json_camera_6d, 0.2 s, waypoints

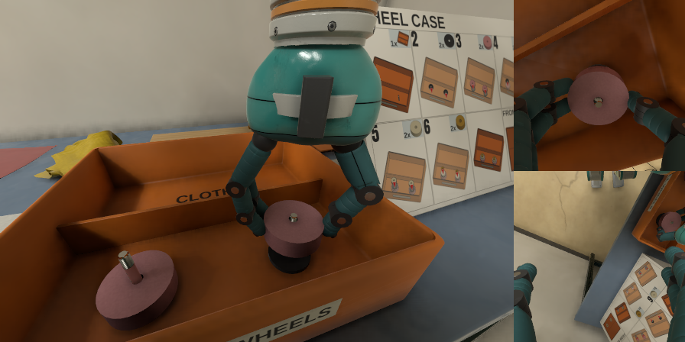R 189 -116 -88, 0 87 50, -71 -35 61, 126, tips 0 -75 146, 12 74 147, -12 74 147. L 38 48 193, 0 86 51, 98 9 -16, 50, tips 0 34 145, 12 -33 147, -12 -34 147. Base. Head 45 30. Camera 198, 0 -87 -50
{"right": {"position": [0.189, -0.116, -0.088], "rotation": [-0.709, 0.352, -0.612, -0.706, -0.353, 0.614], "gripper": 0.126, "thumb": [0.000, -0.075, 0.146], "index": [0.012, 0.074, 0.147], "middle": [-0.012, 0.074, 0.147]}, "left": {"position": [0.038, 0.048, 0.193], "rotation": [0.188, -0.497, 0.847, 0.982, 0.091, -0.164], "gripper": 0.050, "thumb": [0.000, 0.034, 0.145], "index": [0.012, -0.033, 0.147], "middle": [-0.012, -0.034, 0.147]}, "base": [0.000, 0.000, 0.000], "head": [0.786, 0.523]}

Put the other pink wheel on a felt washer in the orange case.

{"right": {"position": [0.189, -0.116, -0.088], "rotation": [-0.708, 0.353, -0.611, -0.706, -0.355, 0.613], "gripper": 0.126, "thumb": [0.000, -0.075, 0.146], "index": [0.012, 0.074, 0.147], "middle": [-0.012, 0.074, 0.147]}, "left": {"position": [0.038, 0.056, 0.197], "rotation": [0.184, -0.497, 0.848, 0.983, 0.088, -0.162], "gripper": 0.036, "thumb": [0.000, 0.018, 0.141], "index": [0.012, -0.021, 0.144], "middle": [-0.012, -0.020, 0.144]}, "base": [0.000, 0.000, 0.000], "head": [0.787, 0.518]}
